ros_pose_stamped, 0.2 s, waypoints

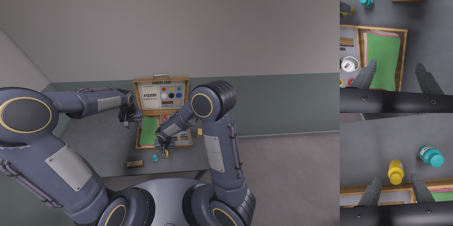R 345 9 86, 1 0 -100, -1 100 0, 51. L 436 180 233, 1 0 -100, 0 100 0, 69. Base. Head -3 49. Camera 51 -3 781, 66 -3 -75, -5 -100 0
right_pose: {position: {x: 0.3450, y: 0.0094, z: 0.0861}, orientation: {x: -0.004, y: 1.000, z: -0.002, w: 0.003}}
right_gripper: {position: 0.0506}
left_pose: {position: {x: 0.4362, y: 0.1804, z: 0.2329}, orientation: {x: -0.001, y: 1.000, z: 0.002, w: 0.003}}
left_gripper: {position: 0.0686}
base: {forward: 0.0000, left: 0.0000, turn_left: 0.000}
head: {pan: -0.049, tilt: 0.850}

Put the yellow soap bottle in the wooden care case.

right_pose: {position: {x: 0.3449, y: 0.0089, z: 0.0686}, orientation: {x: -0.004, y: 1.000, z: -0.002, w: 0.003}}
right_gripper: {position: 0.0476}
left_pose: {position: {x: 0.4359, y: 0.1804, z: 0.2330}, orientation: {x: -0.001, y: 1.000, z: 0.003, w: 0.003}}
head: {pan: -0.047, tilt: 0.851}
